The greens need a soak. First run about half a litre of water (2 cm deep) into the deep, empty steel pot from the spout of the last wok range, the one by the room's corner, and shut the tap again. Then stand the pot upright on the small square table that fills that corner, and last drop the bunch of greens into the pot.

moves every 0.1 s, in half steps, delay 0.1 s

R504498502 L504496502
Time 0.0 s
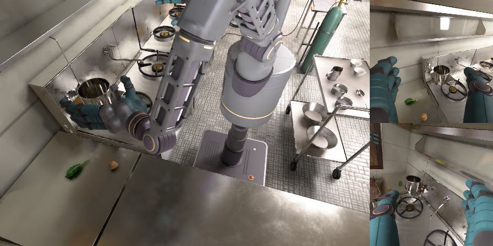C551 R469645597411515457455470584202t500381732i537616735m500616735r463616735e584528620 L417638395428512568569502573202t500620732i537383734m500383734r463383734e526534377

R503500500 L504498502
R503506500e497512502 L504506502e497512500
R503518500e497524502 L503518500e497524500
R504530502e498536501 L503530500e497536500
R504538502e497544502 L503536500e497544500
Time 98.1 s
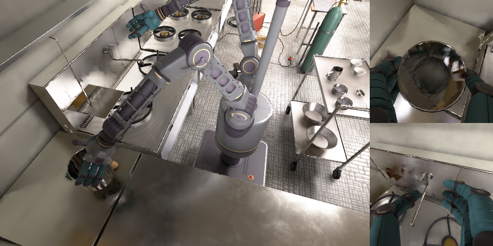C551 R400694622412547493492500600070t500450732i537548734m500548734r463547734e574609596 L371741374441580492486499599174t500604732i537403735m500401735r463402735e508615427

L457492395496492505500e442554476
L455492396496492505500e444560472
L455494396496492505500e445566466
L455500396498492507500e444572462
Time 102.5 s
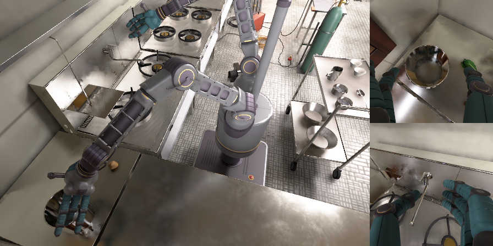C551 R400693623412547493492500600070t500450732i537548734m500548734r463547734e574609596 L360739339440578482471500596202t500619732i537336707m500383734r463336706e493630420

R502498499 L459504605496472495500
R506496501 L456504608495472496500
L455500611493474498500
R505496504 L454500612492474499500
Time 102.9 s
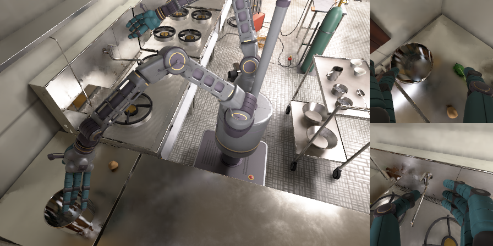C551 R400694623412547493492500600070t500450732i537548734m500548734r463547734e574609596 L353739359446579470453501588202t500619732i537336707m500383734r463336706e485634447

L454500609492474499500
L454502609494474499500
L454502606494474499500
L456502605494474499500
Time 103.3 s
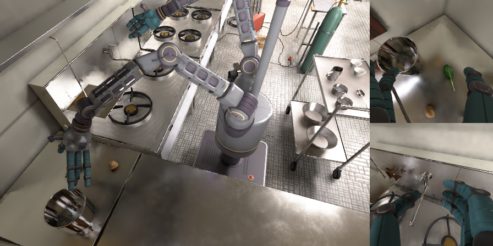C551 R400694623412547493492500600070t500450732i537548734m500548734r463547734e574609596 L344739380453578459437504578202t500619732i537336707m500383734r463336706e477649474

L456504602494478499500
L461504591494480499500
L470504567494484499500
L481504544497490500500
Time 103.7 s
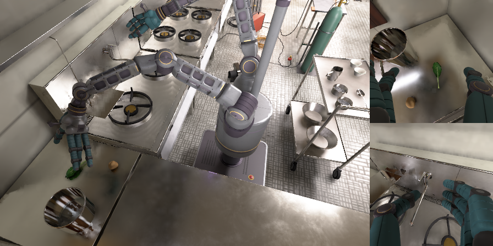C551 R400694623412547493492500600070t500450732i537548734m500548734r463547734e574609596 L336740400462577449425506566202t500619732i537336707m500383734r463336706e472667487

L491502522
hold
hold
hold
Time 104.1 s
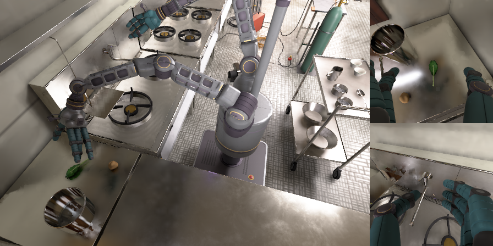C551 R400694623412547493492500600070t500450732i537548734m500548734r463547734e575609596 L333741406465576446421508561202t500619732i537336707m500383734r463336706e470674488

hold
R502496499 L503498500
hold
L503500500
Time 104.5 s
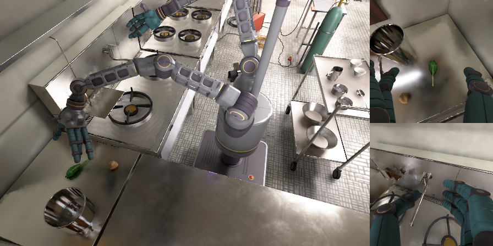C551 R400694623412547493492500600070t500450732i537548734m500548734r463547734e574609596 L333741406464577446422507562202t500619732i537336707m500383734r463336706e470673488

hold
hold
hold
L501512494t500498500m500503500
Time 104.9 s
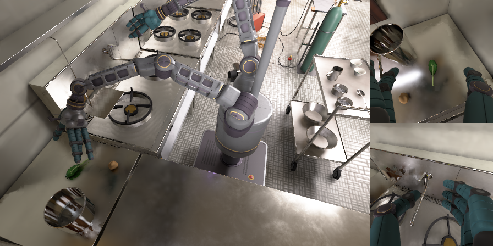C551 R400694623412547493492500600070t500450732i537548734m500548734r463547734e574609596 L333741407464577446422507562202t500619732i537336707m500383734r463336706e470673488

L497532490t500492500m500508500e486536495
L494552485t500489500m500512500e481546492
L490562483t500490500m500512500
L490566483t500492499m500511500
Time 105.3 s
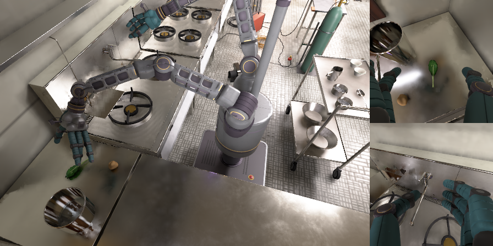C551 R400694623412547493492500600070t500450732i537548734m500548734r463547734e574609596 L332747405465577446422507562192t500612733i537336707m500392735r463336706e468678488

L490564480500500503500t500493500m500511500
L491564482t500494500m500511500
L491564482t500493500m500511500
L491564482t500492499m500511500
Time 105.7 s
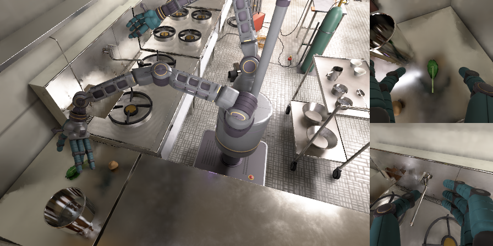C551 R400694623412547493492500600070t500450732i537548734m500548734r463547734e575609596 L329763401465576446422507562165t500602733i537336707m500408735r463336706e464687484

L490560483501500502500t500492499m500511500
L491552484t500492500m500512500
L494544485t500492500m500512500
L495536486t500491500m500512500
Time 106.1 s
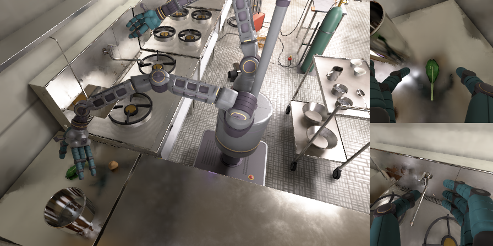C551 R400694623412547493492500600070t500450732i537548734m500548734r463547734e575609596 L327774398465577446421507561145t500593732i537336707m500420735r463336706e462693481

L497526490t500490500m500505500
L499516496t500490500m500505500
Lt500490500m500503500
Lt500490500m500503500
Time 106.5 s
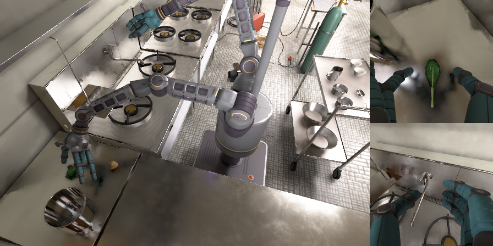C551 R400694623412547493492500600070t500450732i537548734m500548734r463547734e574609596 L325781396465577446421507562123t500582732i537336707m500431735r463336706e461697478

Lt500490500
Lt500499500i500501501m500505500r500501501
L503496498t500492500i500507506m500519498r500507506
Lt500498500i500499500m500499500r500500499
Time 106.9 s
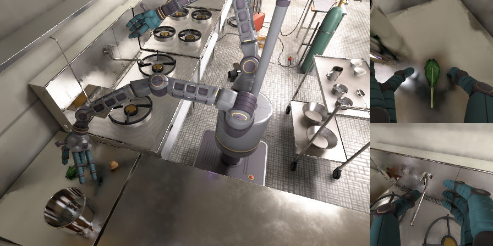C551 R400694623412547493492500600070t500450732i537548734m500548734r463547734e574609596 L325781396464577446422507562112t500574732i537336707m500433735r463336707e461697478

Lt500496499m500494500r500498499
Lt500499500m500490501
Lt500499500
hold
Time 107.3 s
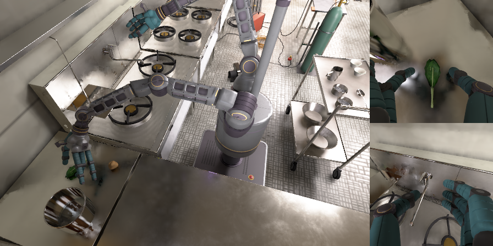C551 R400694623412547493492500600070t500450732i537548734m500548734r463547734e574609596 L325781396464577446422507562107t500570732i537336707m500434735r463336706e461697478

hold
L503508500t500495500m500506500
L503522500t500489500m500511500
L503532500t500488500m500512500
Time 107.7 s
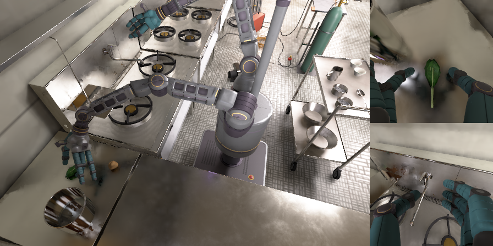C551 R400694623412547493492500600070t500450732i537548734m500548734r463547734e574609596 L325781396464577446422507562106t500569732i537336706m500434735r463336706e461697478

R502498499 L503530500t500488500m500512500
L503516500t500488500m500512500
Lt500488500m500512500
Lt500488500m500513500
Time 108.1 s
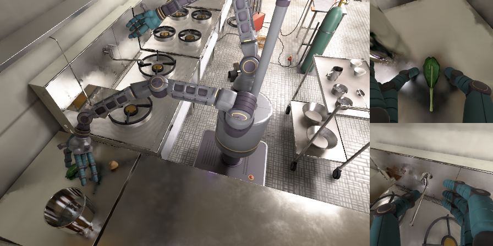C551 R400694623412547493492500600070t500450732i537548734m500548734r463547734e574609596 L325787396464576447422506562078t500556732i537336706m500449735r463336706e461700479

L504502499t500488500m500513500
Lt500487500m500513500
Lt500487500m500513500
Lt500499499i500500501m500503498
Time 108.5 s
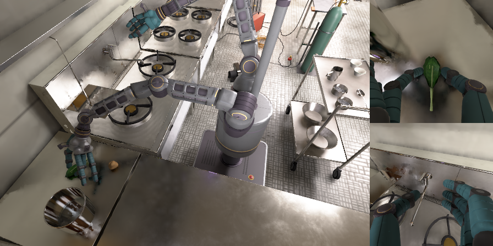C551 R400694623412547493492500600070t500450732i537548734m500548734r463547734e574609596 L325787396463576447422506562051t500543733i537336706m500464736r463336706e461700479

Lt500497498i500505504m500507497r500505504
Lt500495497i500510508m500511495r500510508
Lt500493498i500514511r500510508
Lt500492498i500509507m500511497r500510508
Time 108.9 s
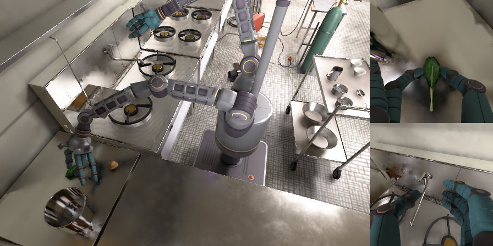C551 R400694623412547493492500600070t500450732i537548734m500548734r463547734e574609596 L325787396464576447422506562050t500543732i537344714m500465734r463340710e461700479

Li500504503r500510507
Li500501501r500511507
L506492498r500511507
L506476498i500501500r500511507
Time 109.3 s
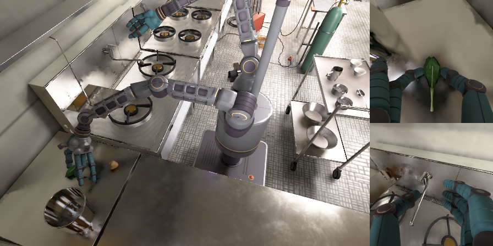C551 R400694623412547493492500600070t500450732i537548734m500548734r463547734e574609596 L325787396464576447422506562049t500543732i537357724m500466734r463353720e461700479

L503448498499500498500r500511506e500492493
L501418502i500501501r500511506e502476493
L501398502i500506503r500511506e500466487
L501384502e501456482
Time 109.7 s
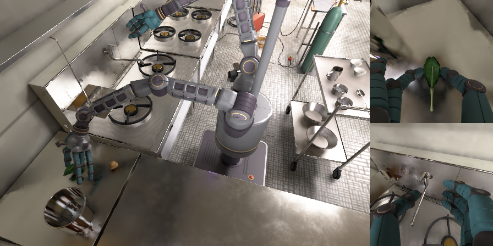C551 R400694623412547493492500600070t500450732i537548734m500548734r463547734e575609596 L325779396464576446422506562048t500543732i537358724m500466734r463367728e461697479

L502380499i500503502r500506503e499458476
L502378499i500505502
L505384486
L513396463497502502500i500503501
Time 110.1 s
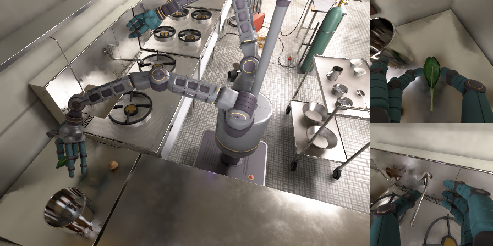C551 R400694623412547493492500600070t500450732i537548734m500548734r463547734e574609596 L325753396464576446422507562048t500543732i537366729m500466734r463376732e463683476

L524424432495502504500i500505502
L535458407492504506500i500506502
L542484392490504507500
L542498389490504510500i500504502e506480501
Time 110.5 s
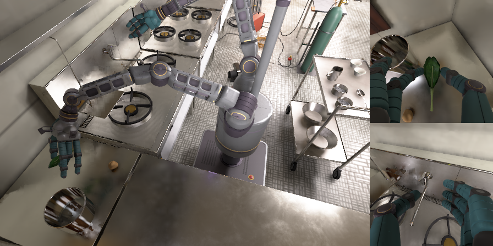C551 R400694623412547493492500600070t500450732i537548734m500548734r463547734e574609596 L329741384462574445422507563048t500543732i537372731m500466734r463376732e465675475

L543498391490502507500e504488492
L546496388490502507500
L545496389490502507500
L544496388489502508500
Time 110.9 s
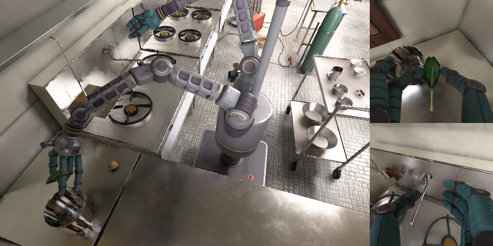C551 R400694623412547493492500600070t500450732i537548734m500548734r463547734e574609596 L337741362456569442425507565048t500543732i537376732m500466734r463376732e467668474

L542498389489502508500
L543498391490502507500
L540504400492502506500
L533516421494502505500
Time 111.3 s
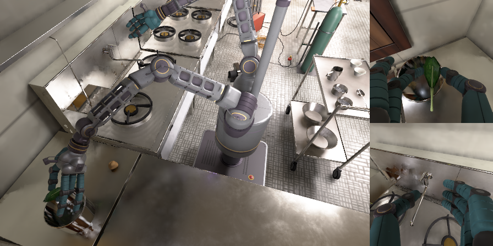C551 R400694623412547493492500600070t500450732i537548734m500548734r463547734e574609596 L344741340451562439426507567048t500543732i537376733m500466734r463376732e469661464

L522534449495502504500
L512546476
L506550495
L504546502
